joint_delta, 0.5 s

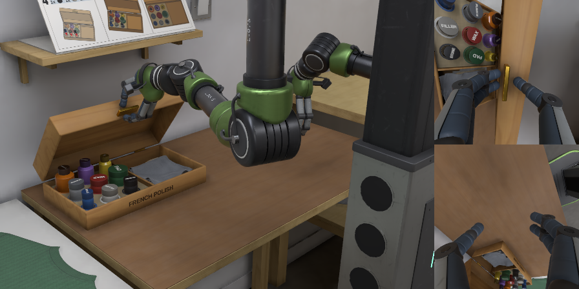R joints -14 -31 129 -28 -58 -136, 360 -200 1002, 16 1 -99, -91 38 -14, 79, tips 0 -49 146, 12 48 147, -12 48 147. L joints -16 -11 108 -63 -29 -123, 578 176 1059, 67 18 -72, 73 4 68, 22, tips 0 20 146, 12 -18 147, -12 -19 147. Torso joints 802. Base. Camera -578 879 1527, 70 -60 -39, -65 -76 1

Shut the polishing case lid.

R500500500500500500501t500500500i500500500m500500500 L492480503458502546495t500497499i500502499m500503499 B500500500
